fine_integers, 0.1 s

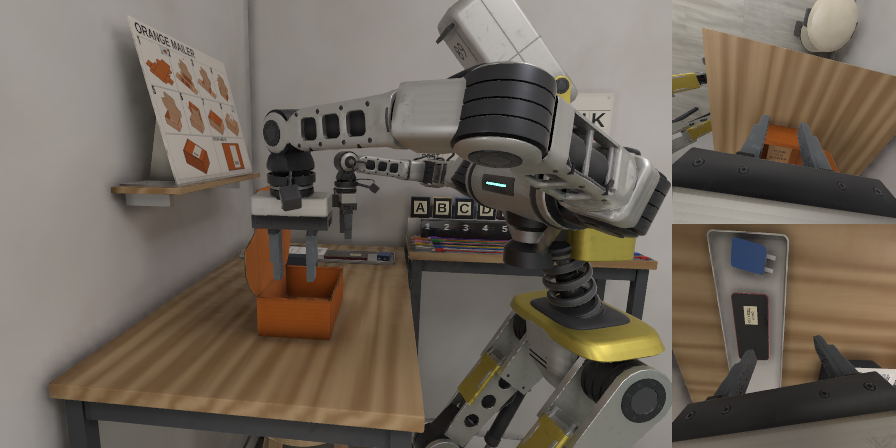R 329 -473 99, 0 0 -100, -3 100 0, 80. L 494 128 162, -2 -9 -100, 97 -26 0, 40. Base. Camera 505 743 349, -12 -98 -18, -99 12 1
32914,-47326,9908,393,-31402,-46,8000,49356,12767,16162,24500,18770,-1104,3990,0,0,0

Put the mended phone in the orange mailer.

31859,-51655,8308,-2756,-31287,-48,8000,49363,12763,16157,24504,18773,-1097,3990,-8,1,0
